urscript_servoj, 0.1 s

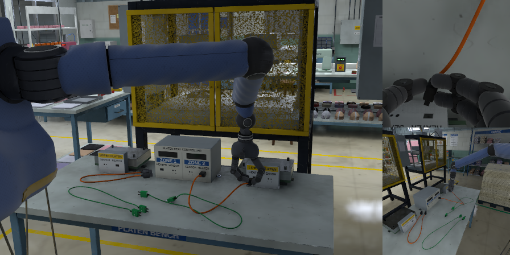R joints 98 62 -123 84 -58 5 24, 782 -620 59, 10 3 -99, 1 100 3, 8, tips 0 -40 170, 15 -12 158, -15 -7 161. Torso joints 827. Base. Camera -832 -931 700, 92 31 -24, 31 -95 -3
servoj([1.7031, 1.0744, -2.1432, 1.4683, -1.0207, 0.0935, 0.4248])
rq_move(241)
set_thumb([0.000, -0.040, 0.170])
set_index([0.015, -0.012, 0.158])
set_middle([-0.015, -0.007, 0.161])
set_torso([0.827])
set_base([0.000, 0.000, 0.0000])

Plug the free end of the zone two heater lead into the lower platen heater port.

servoj([1.6683, 1.0001, -2.1219, 1.5092, -1.1367, -0.1369, 0.5278])
rq_move(255)
set_thumb([0.000, -0.030, 0.168])
set_middle([-0.015, -0.020, 0.151])
set_torso([0.828])
set_base([0.000, 0.000, -0.0002])
